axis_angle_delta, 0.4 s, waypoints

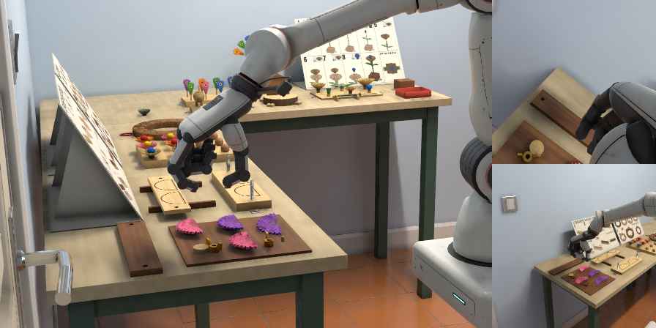R 618 -74 108, 1 0 -100, 100 5 1, 27, tips 24 33 155, 24 101 157, 9 62 105, -14 57 94, -31 56 85. Base. Camera 905 1393 562, -23 -94 -26, -97 24 -3

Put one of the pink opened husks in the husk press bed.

position: 3.7 -7.6 -3.2; rotation: -0.45 -0.72 0.53 1.1; gripper: 2.7; thumb: -0.1 0.0 0.0; index: 0.0 0.0 0.0; middle: 0.0 0.0 0.0; ring: 0.0 0.0 0.0; little: 0.0 0.0 -0.1
base: 0.0 0.0 0.0
